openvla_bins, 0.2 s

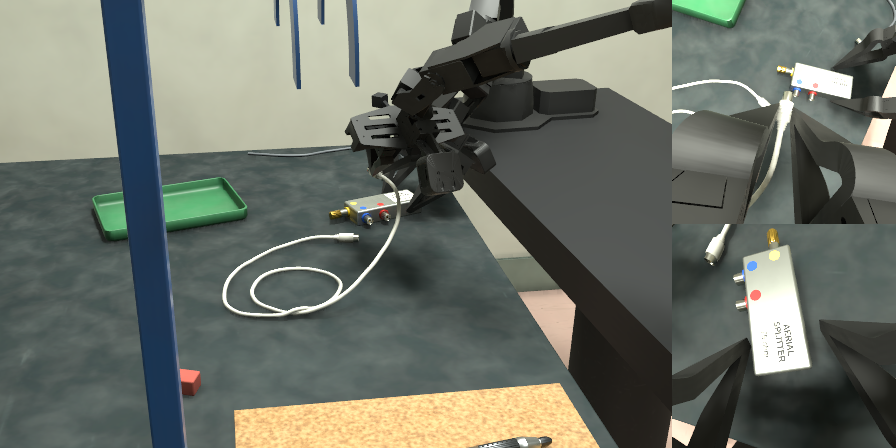R 99 -39 1340, -52 85 7, -49 -36 80, 66. L 58 -72 1185, -31 52 80, 89 -12 43, 11. Camera 541, -1 -91 -42

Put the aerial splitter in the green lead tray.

128 129 127 127 128 128 138 128 128 128 128 128 128 5
